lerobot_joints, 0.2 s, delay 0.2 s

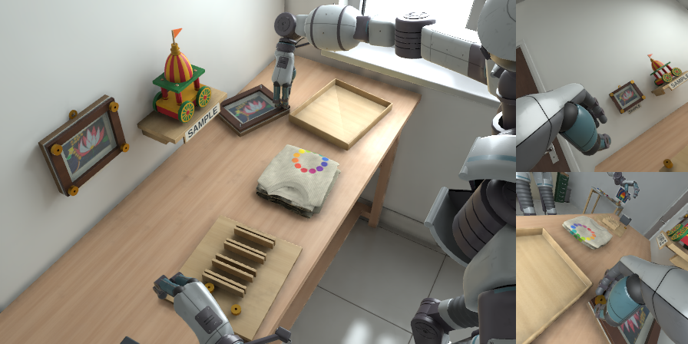R joints 90 41 -78 42 117 -86 -107, 798 -430 54, -1 -1 -100, -20 98 -1, 17, tips 22 40 152, 33 78 154, 9 77 153. L joints 122 112 -130 129 -81 -20 151, 534 473 246, 75 -16 -64, -63 13 -77, 24, tips 21 -35 153, 30 -80 155, 6 -80 155. Torso joints 490. Base. Camera 115 820 1112, 38 -60 -71, -85 -53 -1
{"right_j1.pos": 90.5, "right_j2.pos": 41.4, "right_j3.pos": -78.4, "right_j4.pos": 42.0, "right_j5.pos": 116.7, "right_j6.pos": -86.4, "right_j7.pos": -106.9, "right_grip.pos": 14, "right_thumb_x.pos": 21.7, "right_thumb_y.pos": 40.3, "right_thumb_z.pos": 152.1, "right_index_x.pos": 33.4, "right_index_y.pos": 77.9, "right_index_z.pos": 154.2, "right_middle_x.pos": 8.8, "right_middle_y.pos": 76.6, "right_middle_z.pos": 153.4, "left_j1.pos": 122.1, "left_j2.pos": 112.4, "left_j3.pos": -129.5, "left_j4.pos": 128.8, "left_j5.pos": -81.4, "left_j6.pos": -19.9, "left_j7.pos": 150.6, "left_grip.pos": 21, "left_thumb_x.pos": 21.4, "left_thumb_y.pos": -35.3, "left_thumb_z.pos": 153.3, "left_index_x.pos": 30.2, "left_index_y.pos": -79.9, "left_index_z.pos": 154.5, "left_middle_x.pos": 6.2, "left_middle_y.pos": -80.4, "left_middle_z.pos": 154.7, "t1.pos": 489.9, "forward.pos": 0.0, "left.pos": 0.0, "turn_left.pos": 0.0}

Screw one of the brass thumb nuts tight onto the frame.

{"right_j1.pos": 89.0, "right_j2.pos": 55.9, "right_j3.pos": -83.7, "right_j4.pos": 67.5, "right_j5.pos": 116.0, "right_j6.pos": -51.3, "right_j7.pos": -61.4, "right_grip.pos": 1, "right_thumb_x.pos": 23.6, "right_thumb_y.pos": 57.4, "right_thumb_z.pos": 146.7, "right_index_x.pos": 32.5, "right_index_y.pos": 68.1, "right_index_z.pos": 151.2, "right_middle_x.pos": 8.6, "right_middle_y.pos": 68.6, "right_middle_z.pos": 150.4, "left_j1.pos": 122.2, "left_j2.pos": 112.3, "left_j3.pos": -129.7, "left_j4.pos": 128.6, "left_j5.pos": -81.5, "left_j6.pos": -20.0, "left_j7.pos": 150.7, "left_grip.pos": 20, "left_thumb_x.pos": 21.3, "left_thumb_y.pos": -34.9, "left_thumb_z.pos": 153.3, "left_index_x.pos": 30.2, "left_index_y.pos": -79.9, "left_index_z.pos": 154.5, "left_middle_x.pos": 6.2, "left_middle_y.pos": -80.5, "left_middle_z.pos": 154.8, "t1.pos": 490.4, "forward.pos": -0.1, "left.pos": 0.0, "turn_left.pos": 0.0}
